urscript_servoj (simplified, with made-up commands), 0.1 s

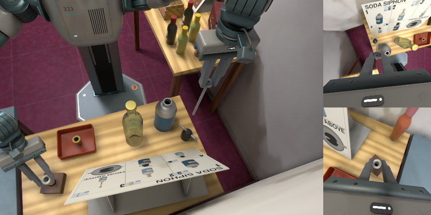R joints 61 48 -57 112 57 -81 35, 683 -240 104, 48 17 -86, 34 -94 0, 33. L joints 132 40 -108 78 119 -107 35, 608 324 460, 0 0 -100, -3 -100 0, 25. Torso joints 648. Base. Camera 905 79 922, -46 18 -87, 24 97 8
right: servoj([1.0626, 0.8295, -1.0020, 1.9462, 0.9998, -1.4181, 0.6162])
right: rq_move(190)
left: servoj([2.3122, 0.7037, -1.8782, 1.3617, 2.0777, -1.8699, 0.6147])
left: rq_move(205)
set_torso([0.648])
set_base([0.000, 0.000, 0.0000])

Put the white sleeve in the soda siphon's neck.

right: servoj([1.1496, 0.8279, -0.9990, 2.0020, 1.0909, -1.4922, 0.6233])
right: rq_move(209)
left: servoj([2.3133, 0.7032, -1.8779, 1.3604, 2.0783, -1.8712, 0.6143])
left: rq_move(224)
set_base([0.000, 0.000, 0.0005])
